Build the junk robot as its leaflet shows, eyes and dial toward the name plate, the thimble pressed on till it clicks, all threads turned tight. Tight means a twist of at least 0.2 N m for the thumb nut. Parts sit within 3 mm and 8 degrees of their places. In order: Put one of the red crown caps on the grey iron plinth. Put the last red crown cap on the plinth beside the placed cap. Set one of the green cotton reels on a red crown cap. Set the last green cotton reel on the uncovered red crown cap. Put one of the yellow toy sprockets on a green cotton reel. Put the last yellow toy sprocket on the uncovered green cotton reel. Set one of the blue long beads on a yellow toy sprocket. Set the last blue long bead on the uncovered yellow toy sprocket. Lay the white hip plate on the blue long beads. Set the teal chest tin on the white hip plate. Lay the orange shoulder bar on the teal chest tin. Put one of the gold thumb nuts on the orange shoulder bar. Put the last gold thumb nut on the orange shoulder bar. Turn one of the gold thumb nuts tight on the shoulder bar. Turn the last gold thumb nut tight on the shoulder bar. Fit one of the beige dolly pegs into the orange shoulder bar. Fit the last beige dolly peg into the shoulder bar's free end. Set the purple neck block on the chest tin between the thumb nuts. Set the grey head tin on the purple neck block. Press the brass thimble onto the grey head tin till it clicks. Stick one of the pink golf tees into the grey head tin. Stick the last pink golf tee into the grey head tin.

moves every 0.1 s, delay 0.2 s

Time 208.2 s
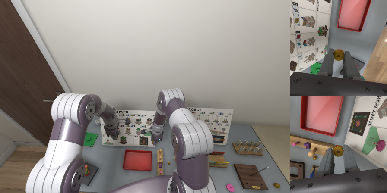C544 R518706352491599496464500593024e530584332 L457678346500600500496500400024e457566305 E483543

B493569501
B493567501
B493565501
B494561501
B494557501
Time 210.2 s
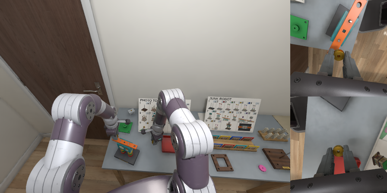C544 R518706352491600496464500593024e528584331 L457678346500600500496500400024e455566304 E483543

L517516463
L512511471
L504502488
hold
hold
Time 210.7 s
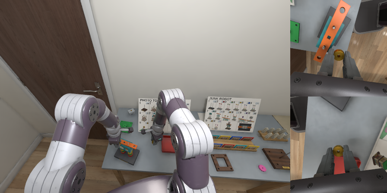C544 R518706352491599496464500593024e528584331 L462683336500600500496500400024e458565302 E483543

L499500500
hold
L500499502
L500500507
L500501513
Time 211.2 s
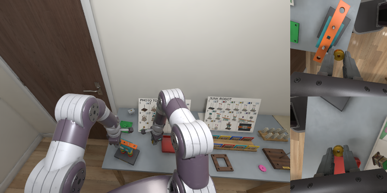C544 R518706352491599496464500593024e528584331 L462683336500600500496500400024e458565302 E483543

L499501519
L499503520
L500506515
L500507509
L500505504
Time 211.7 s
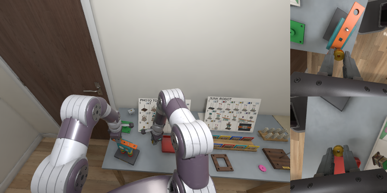C544 R518706352491599496464500593024e528584330 L462684345500600499496499400024e457569305 E483543

L499503500
L499501499
hold
hold
L499502498
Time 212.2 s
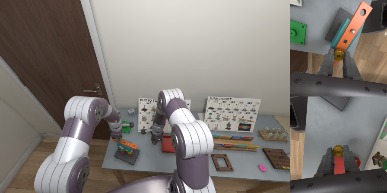C544 R518706352491599496464500593024e528584331 L462687347500600500496500400024e458572307 E483543

L499504498
L499505499
L499505499
hold
hold
hold
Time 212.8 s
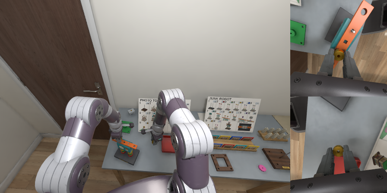C544 R518706352491599496464500593024e528584331 L462688347500600500496500400025e457574309 E483543

L499497498
L499488497
L499479489
L499477479
L499489475
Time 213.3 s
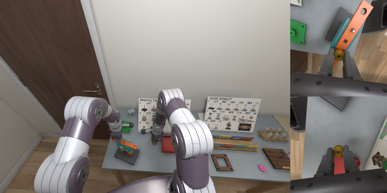C544 R518706352491599496464500593024e528584330 L462686347500600500496500400024e457572307 E483543

L499502477
L499505486
L499502495
L500500499
hold
